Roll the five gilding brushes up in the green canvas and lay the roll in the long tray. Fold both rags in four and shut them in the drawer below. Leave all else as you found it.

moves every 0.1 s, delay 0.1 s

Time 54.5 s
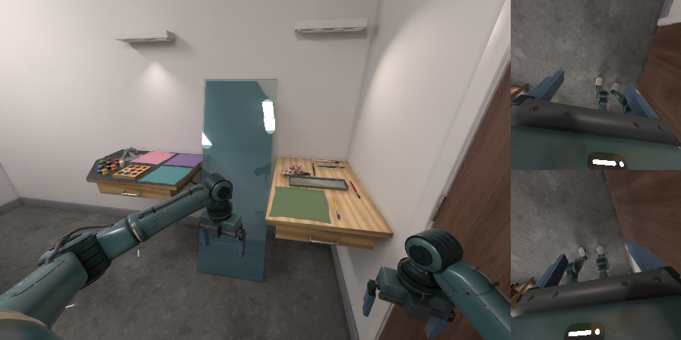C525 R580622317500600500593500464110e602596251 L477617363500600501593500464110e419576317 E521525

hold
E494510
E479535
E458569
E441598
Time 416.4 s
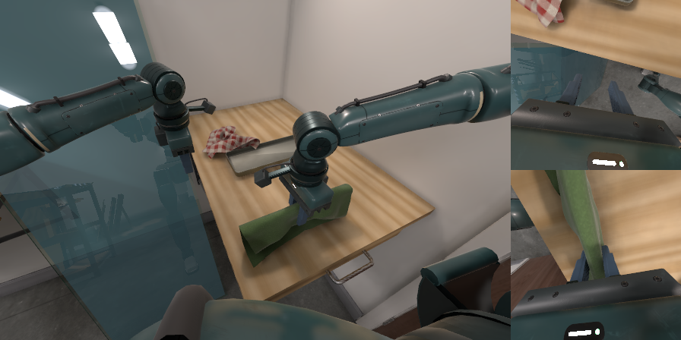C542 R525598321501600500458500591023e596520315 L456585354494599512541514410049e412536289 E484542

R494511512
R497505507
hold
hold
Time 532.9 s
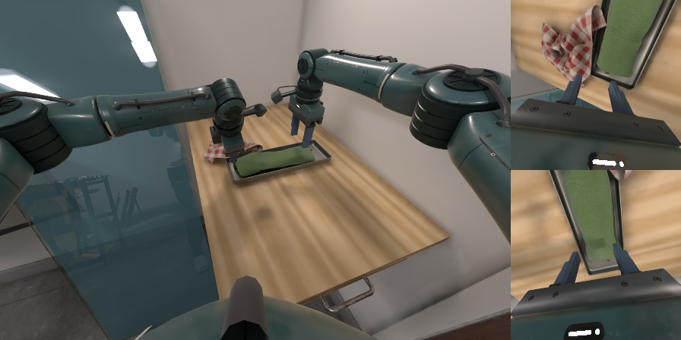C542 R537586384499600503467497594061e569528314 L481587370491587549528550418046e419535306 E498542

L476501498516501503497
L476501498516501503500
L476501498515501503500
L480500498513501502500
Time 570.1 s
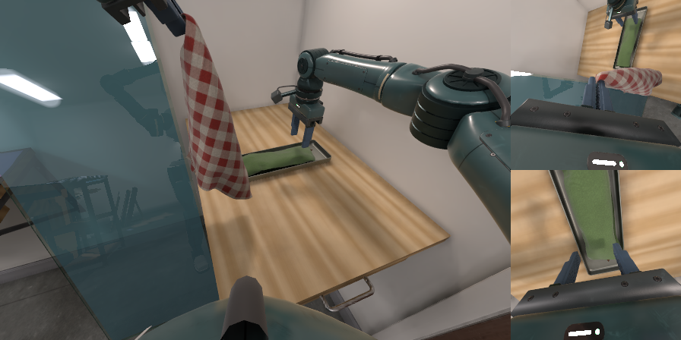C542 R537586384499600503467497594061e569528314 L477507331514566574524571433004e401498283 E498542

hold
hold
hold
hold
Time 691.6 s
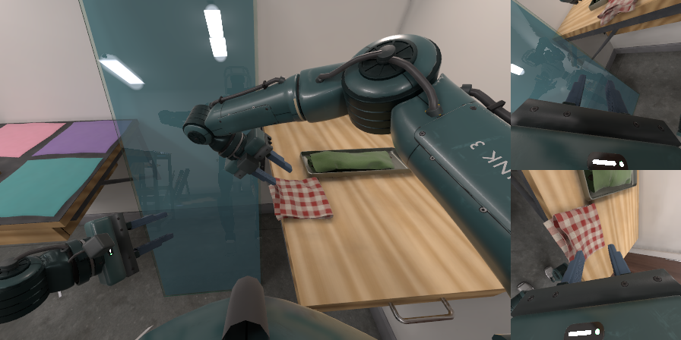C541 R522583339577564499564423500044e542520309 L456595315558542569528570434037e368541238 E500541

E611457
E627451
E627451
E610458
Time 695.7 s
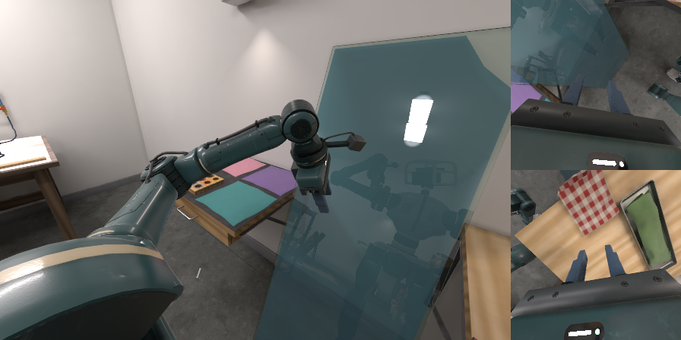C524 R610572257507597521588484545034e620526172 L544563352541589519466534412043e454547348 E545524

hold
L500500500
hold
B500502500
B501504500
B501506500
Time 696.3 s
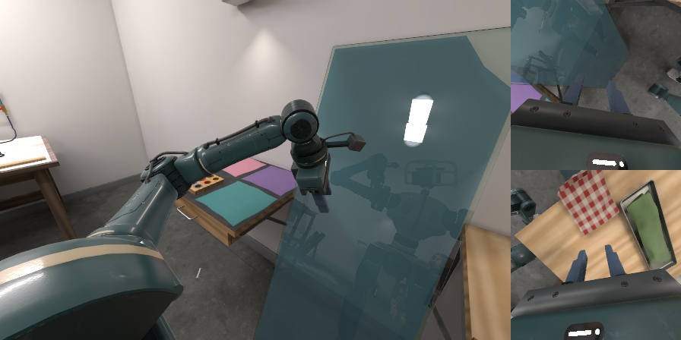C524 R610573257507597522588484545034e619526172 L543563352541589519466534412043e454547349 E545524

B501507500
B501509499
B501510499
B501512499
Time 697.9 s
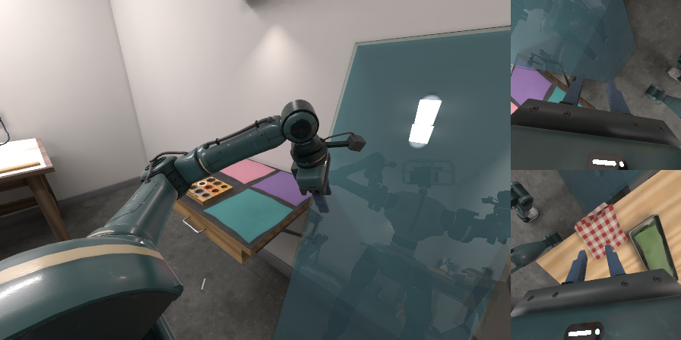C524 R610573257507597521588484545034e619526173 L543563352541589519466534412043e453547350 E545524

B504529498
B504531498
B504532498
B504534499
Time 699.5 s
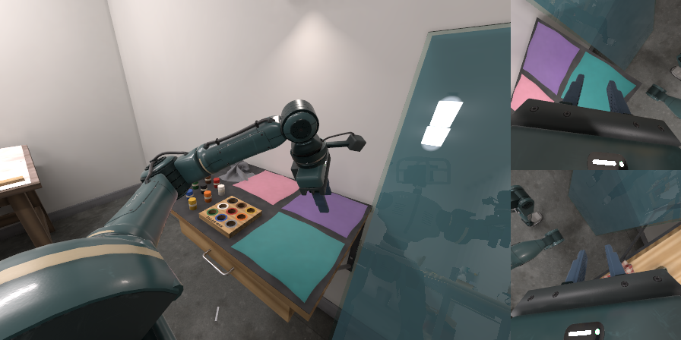C524 R610572257507597521588484545034e618526173 L544563352541589519466534412043e453547350 E545524

B505542498
B505543498
B506542498
B506543498
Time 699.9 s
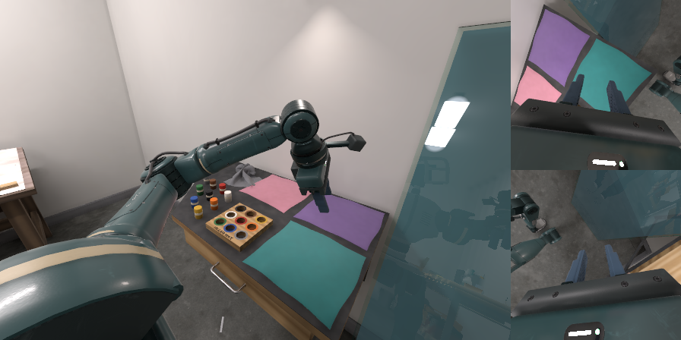C524 R610572257507597521588484545034e618526174 L544563352541589519466534412043e453547350 E545524

B506543498
B505543498
B506542498
B506542498
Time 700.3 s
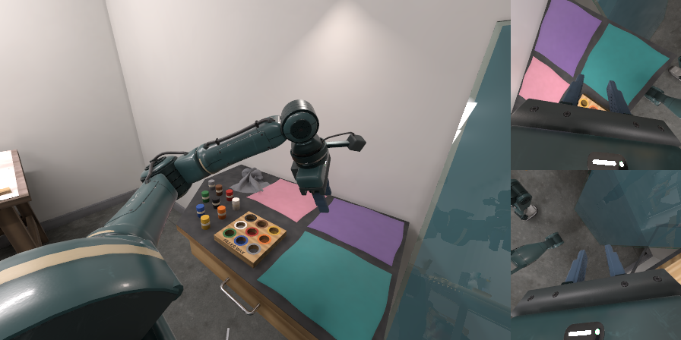C524 R610572257507597521588484545034e618526173 L544563352541589519466534412043e453547350 E545524

B506543498
B505542498
B505542498
B505541498
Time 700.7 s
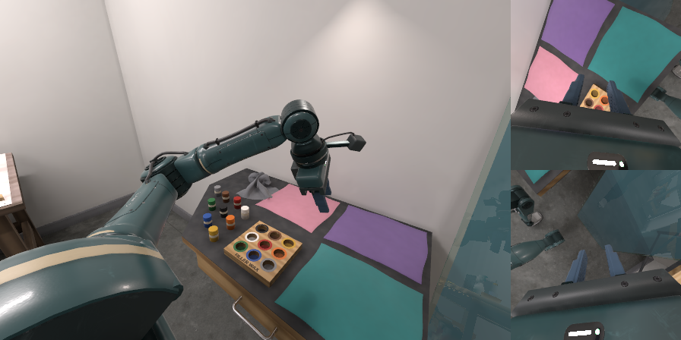C524 R610572257507597521588484545034e618526173 L544563352541589519466534412043e453547350 E545524

B506541498
B506541498
B506540499
B505540499
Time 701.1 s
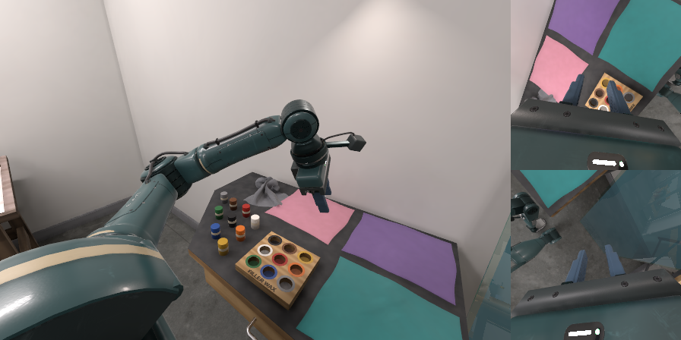C524 R610573257507597521588484545034e618526173 L543563352541589519466534412043e453547350 E545524

B505539498
B505538498
B505537498
B505536498
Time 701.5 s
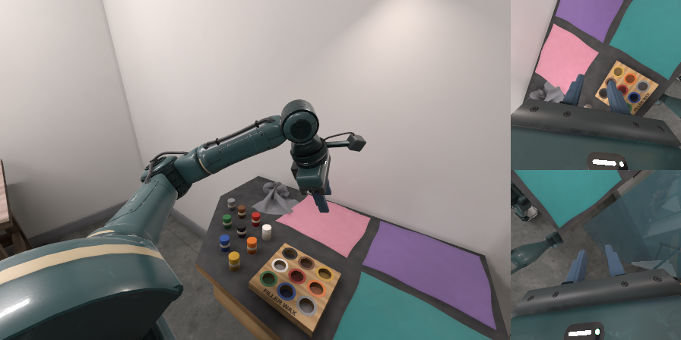C524 R610573257507597521588484545034e619526173 L543563352541589519466534412043e453547350 E545524

B505536498
B504535499
B504534499
B504532499
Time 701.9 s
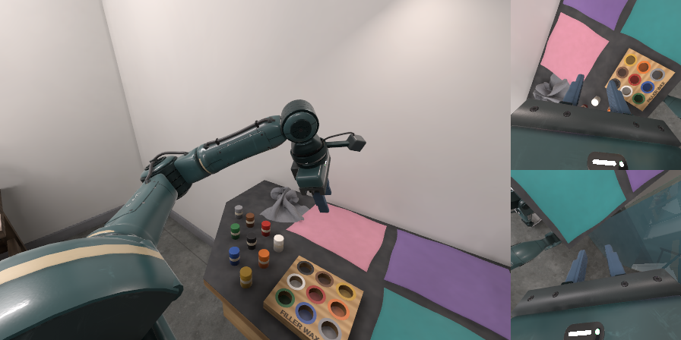C524 R610573257507597521588484545034e619526173 L543563352541589519466534412043e453547350 E545524

B505531498
B504530498
B504529499
B504528499
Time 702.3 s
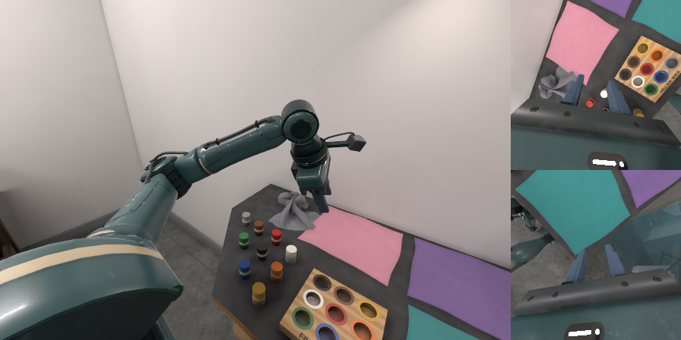C524 R610573257507597521588484545034e619526173 L543563352541589519466534412043e453547350 E545524

B504527499
B503526499
B503524499
B503523499
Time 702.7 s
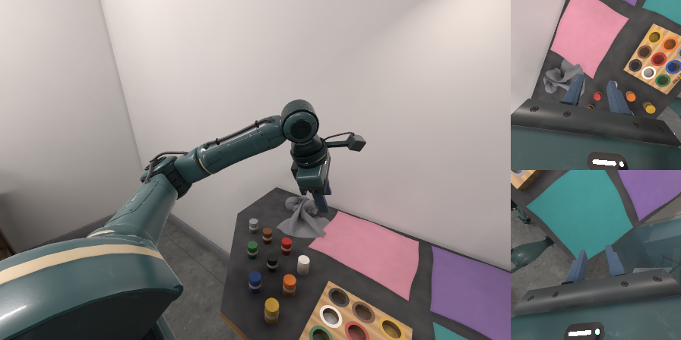C524 R610572257507597521588484545034e619526173 L543563352541589519466534412043e453547349 E545524

B503521499
B502520499
B502518499
B502517499
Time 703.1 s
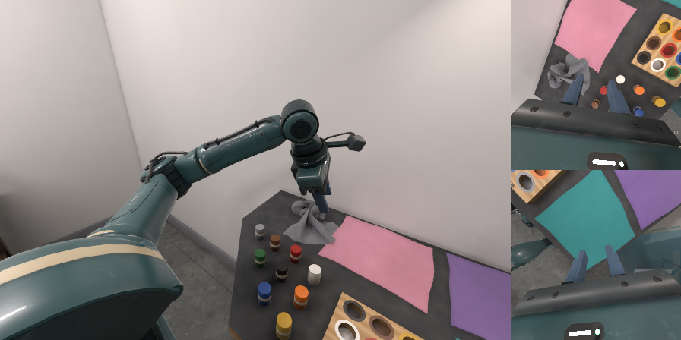C524 R610573257507597521588484545034e620526172 L543563352541589519466534412043e454547348 E545524

B502515499
B502514499
B502512500
B502511500
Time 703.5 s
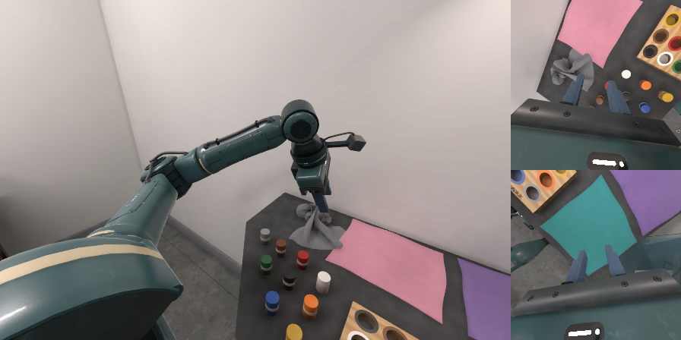C524 R610573257507597521588484545034e619526172 L543563352541589519466534412043e454547349 E545524

B501509500
B501507499
B501506500
B501504500
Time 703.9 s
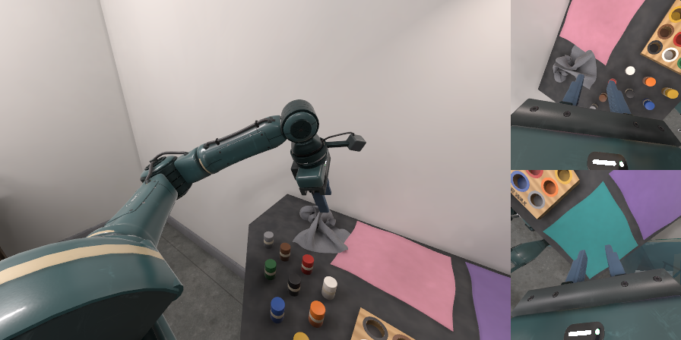C524 R610572257507597521588484545034e620526172 L544563352541589519466534412043e454547349 E545524

B500503500
hold
hold
hold
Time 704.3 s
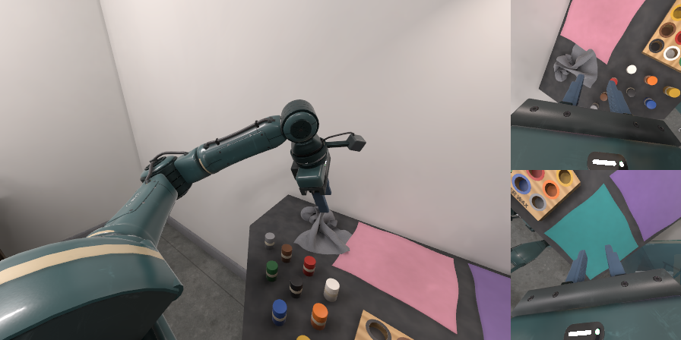C524 R610572257507597521588484545034e620526172 L543563352541589519466534412043e454547348 E545524

E497502
E479513
E451530
E425546
E415552
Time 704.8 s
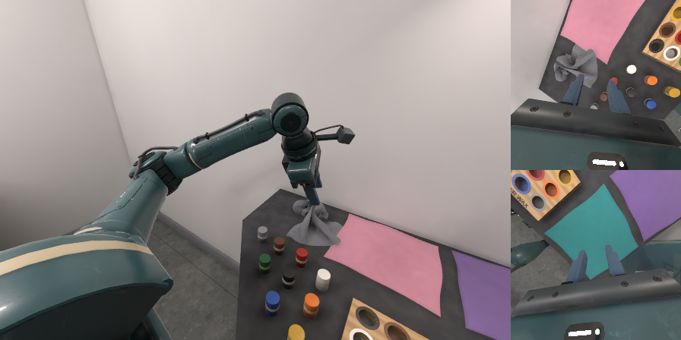C528 R607571269505597522582484554034e625524185 L530562356539589523476534409043e441546343 E539528

E429543
hold
hold
hold
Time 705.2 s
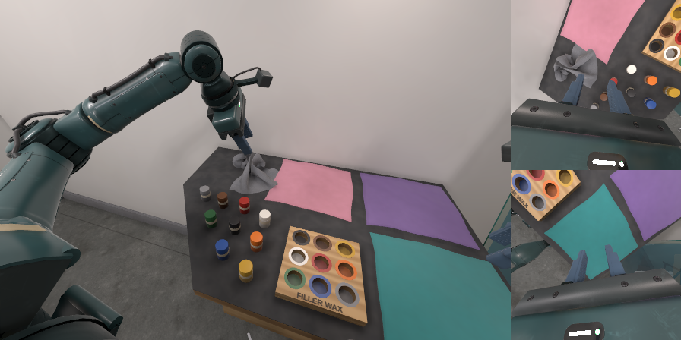C537 R591567297499597523564484575034e632521222 L494558360531589533501534406043e412542323 E523537

hold
hold
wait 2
L498506503498498501503
L495512506496495502504
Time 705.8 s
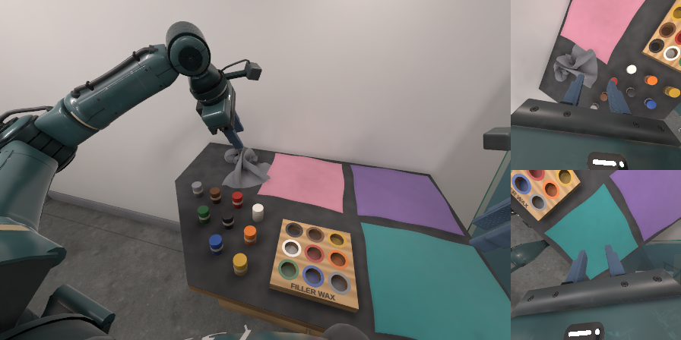C538 R591567298498597523563484576034e632521224 L492558360530589534503534406043e411542322 E522538

L492519510493492504500
L491524512491490505500
L490527513491490505500
L489527513491490506500
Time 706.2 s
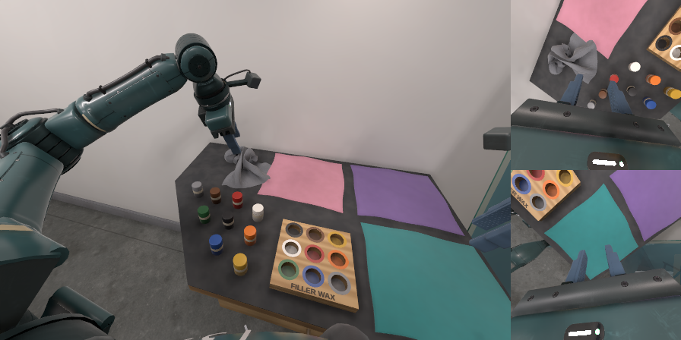C538 R591567298498597523563484576034e632521224 L489567364521594527513524404047e413544323 E522538

L489526513491489506500
L490526513490489505503
L489527513490489505500
L489526513491489506505
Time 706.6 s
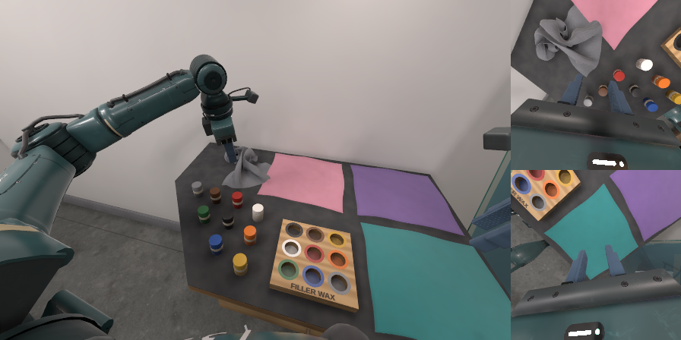C538 R591567298498597523563484576034e632521223 L484578370511598515526512404050e417547325 E522538

L489526513491489506500
L491526512491490505500
L492527510493492504500
L494528509496495503500
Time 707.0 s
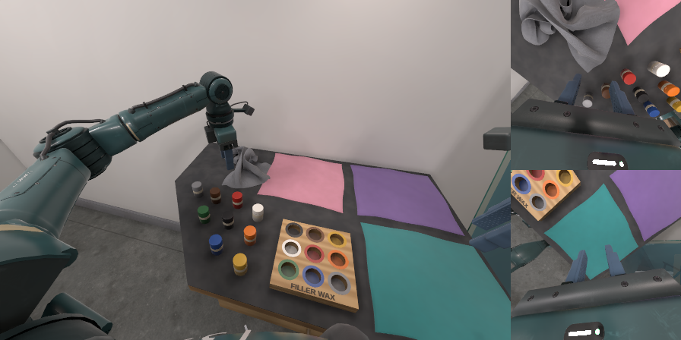C538 R591567298498597523563484576034e632521223 L480589375502600503540502408052e423550327 E522538

L495529507498497501500
L496529506e500507499
L497525505
L498517503
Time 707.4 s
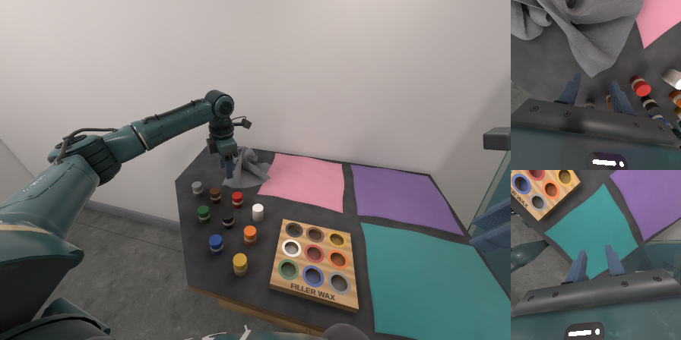C538 R591567298498597523563484576034e632521223 L478600377500600499543499410052e423553327 E522538

L499509501
hold
hold
L501503500
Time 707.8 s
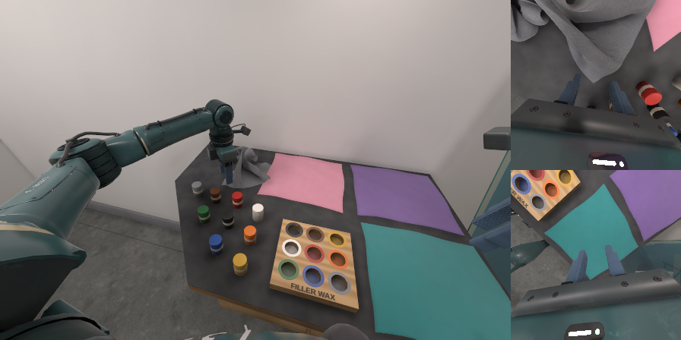C538 R591567298498597523563484576034e632521224 L478604378500600500543500410052e423554327 E522538

L501507500500500500503
L502512501
L502514501500500500504
L502513500
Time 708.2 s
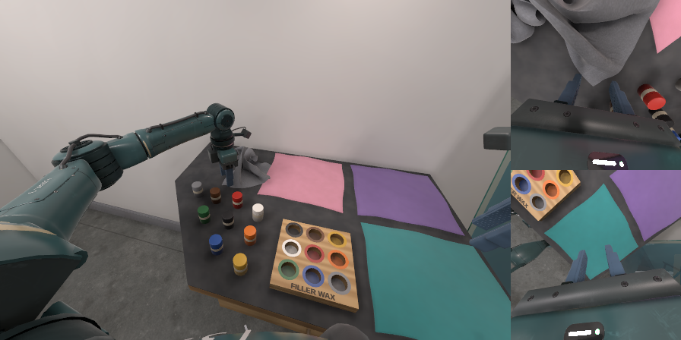C538 R591567298498597523563484576034e632521223 L478609379500600500543500410052e424556327 E522538

L501510500
hold
L500502500
L500500500
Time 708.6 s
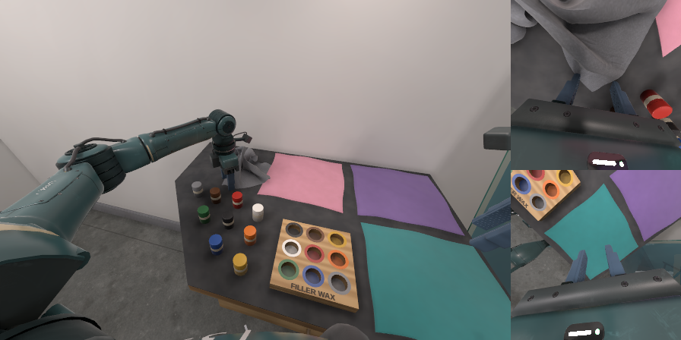C538 R591567298498597523563484576034e632521224 L478611379500600500543500410056e425557327 E522538

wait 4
L500501500
L500502500501501500500
L500503500
L500503500500500500500
hold
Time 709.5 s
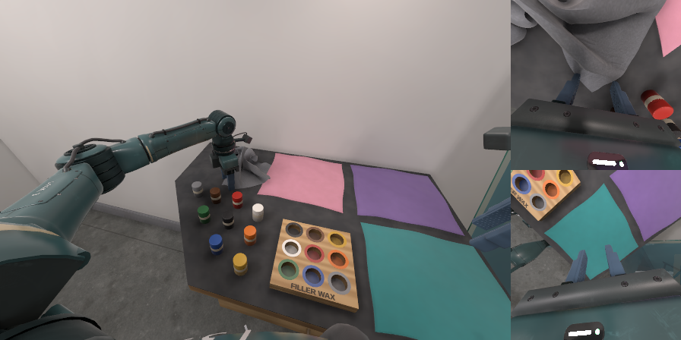C538 R591567298498597523563484576034e632521224 L479612379500600501543501410056e424557327 E522538

L500503500500500500494
hold
hold
hold
L499502500499500501494
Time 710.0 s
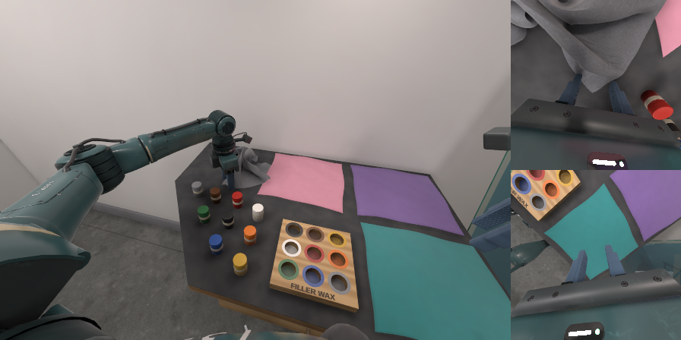C538 R591567298498597523563484576034e632521224 L479612379500600501543501410050e424557326 E522538

hold
L500503499
L500503499500500500500
L500502499500500500494
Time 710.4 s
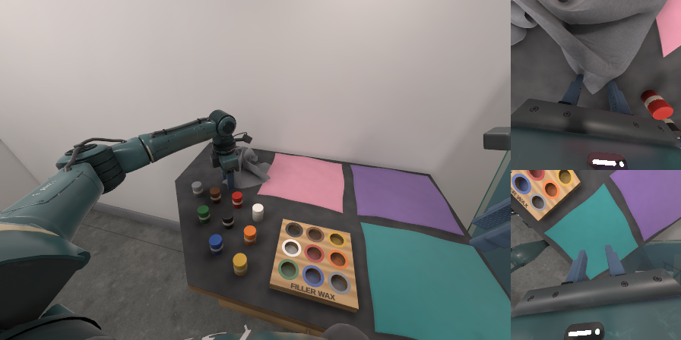C538 R591567298498597523563484576034e632521224 L479612379500600501543501410044e425557327 E522538

hold
L499503500
hold
L499503500500500500494
hold
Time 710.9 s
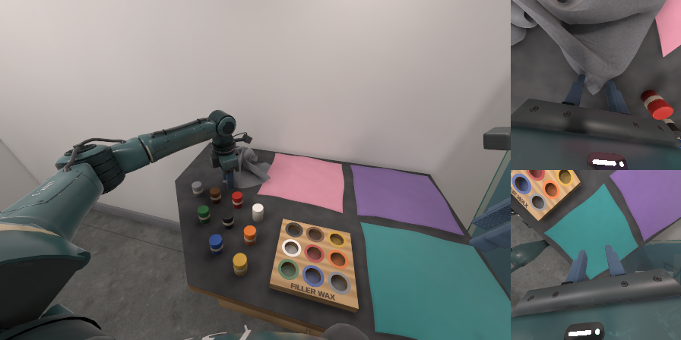C538 R591567298498597523563484576034e632521224 L479612379500600501543501410033e424557326 E522538

hold
hold
L500502499499500501494
hold
L500503500
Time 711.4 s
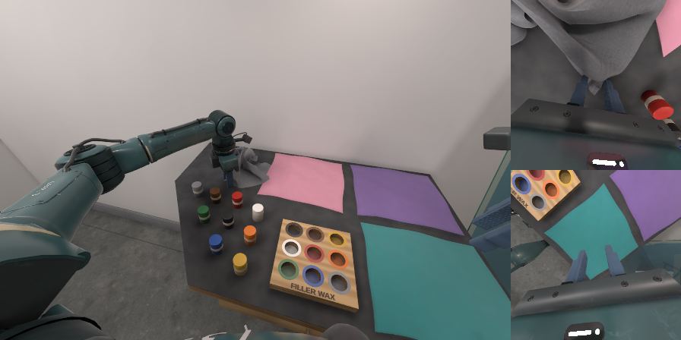C538 R591567298498597523563484576034e632521224 L479612379500600501543501410028e424557327 E522538

hold
L499503500500499500494
hold
hold
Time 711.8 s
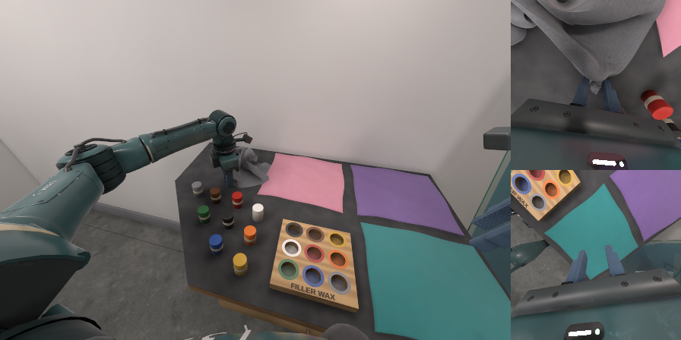C538 R591567298498597523563484576034e632521224 L479612379500600501543501410022e424557327 E522538

L500502499
L500503499499500500494
hold
hold
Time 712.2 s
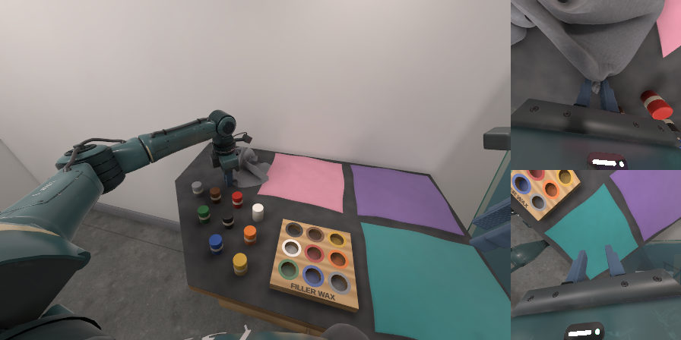C538 R591567298498597523563484576034e632521224 L479612379500600501543501410016e424557327 E522538

hold
L499503499500500500494
hold
hold
hold
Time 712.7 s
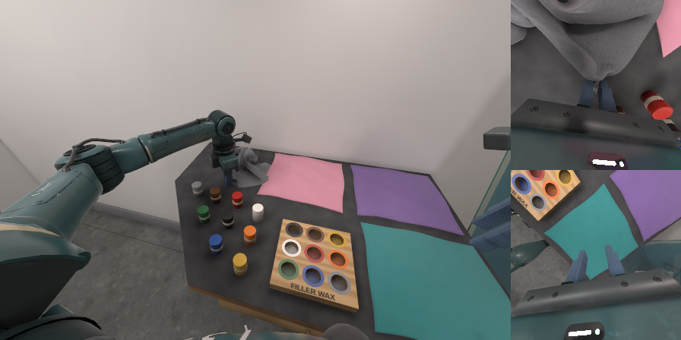C538 R591567298498597523563484576034e632521224 L479612379500600501543501410011e424557326 E522538

L500503499499500501497
L500503499499500501504
hold
hold
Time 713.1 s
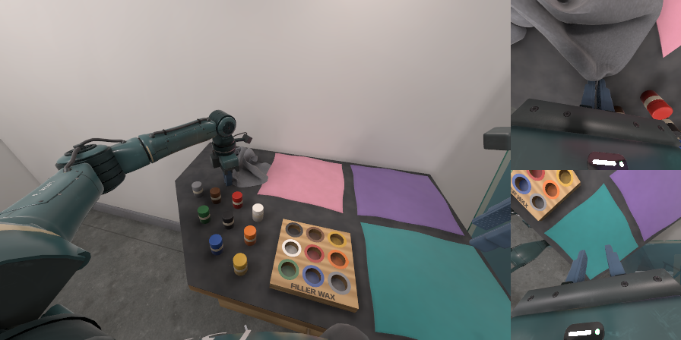C538 R591567298498597523563484576034e632521224 L479612379500600501543501410006e424557327 E522538

L499503500500501500504
hold
L499503500500500500504
hold
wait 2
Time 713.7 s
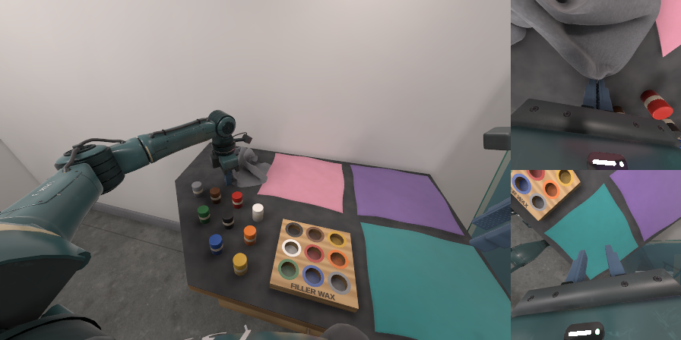C538 R591567298498597523563484576034e632521224 L479612379500600501543501410002e424557326 E522538

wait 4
L498498500
L497492501499500501500
L495484501
L495478502499500500500
L494476502
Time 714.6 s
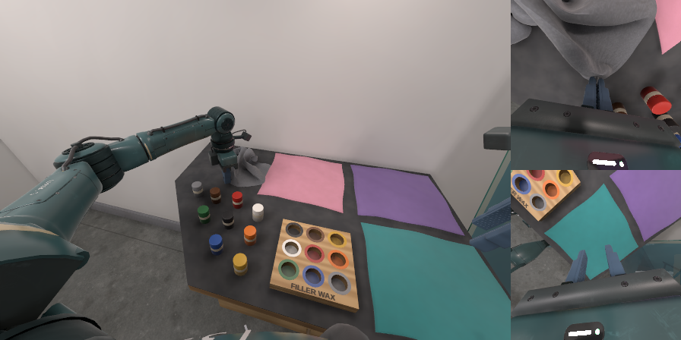C538 R591567298498597522563484576034e632521223 L477607379499600500543500410002e423555327 E522538

L494476503500499499500
L495476504501500497500
L496476506502500495500
L497476507503500495500
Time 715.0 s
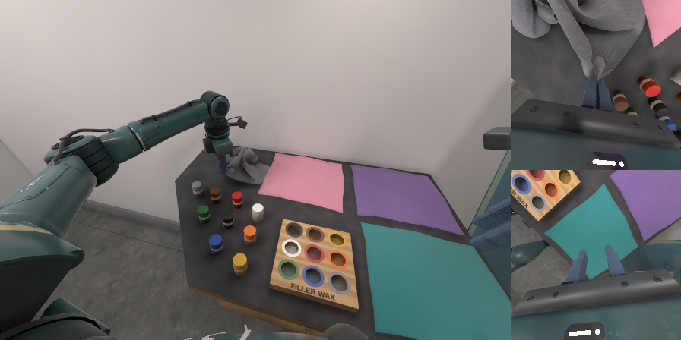C538 R591567298498597523563484576034e632521224 L475597380503600501543500410002e421552326 E522538

L498477506503500495500
L498481505503500496500
L498487504502500497500
L499493502501500498500
